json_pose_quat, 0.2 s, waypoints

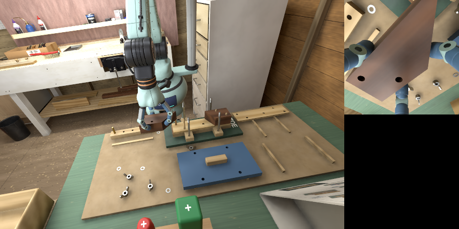R 444 -53 140, 1 0 -100, 98 20 1, 64, tips 0 -45 147, 35 20 146, -31 18 145. Base. Camera 918 -15 522, -79 4 -61, 14 98 -11
{"arm": {"position": [0.444, -0.053, 0.140], "rotation": [0.004, 0.633, 0.774, 0.001], "gripper": 0.064, "thumb": [0.000, -0.045, 0.147], "index": [0.035, 0.020, 0.146], "middle": [-0.031, 0.018, 0.145]}, "base": [0.000, 0.000, 0.000]}

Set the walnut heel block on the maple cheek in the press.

{"arm": {"position": [0.418, 0.037, 0.171], "rotation": [0.001, 0.633, 0.774, 0.002], "gripper": 0.050, "thumb": [0.000, -0.028, 0.144], "index": [0.030, 0.007, 0.144], "middle": [-0.029, 0.007, 0.143]}}
